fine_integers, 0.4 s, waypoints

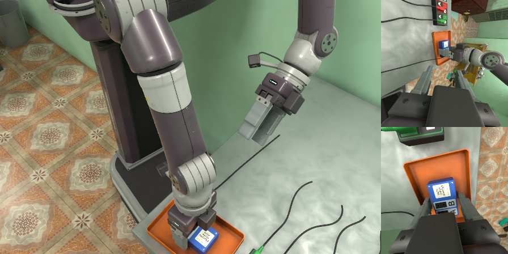R 504 -210 828, 2 0 -100, 25 -97 0, 68. L 467 -30 984, 14 -74 -66, -6 -67 74, 56. Camera 741 -391 1519, -52 38 -76, 59 81 0
50352,-21037,82819,-31153,-3992,-255,6781,46689,-2980,98402,22958,-40,1912,5574

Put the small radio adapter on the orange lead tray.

50371,-21071,90263,-31152,-3993,-261,9381,46683,-2984,98409,22961,-41,1913,5574
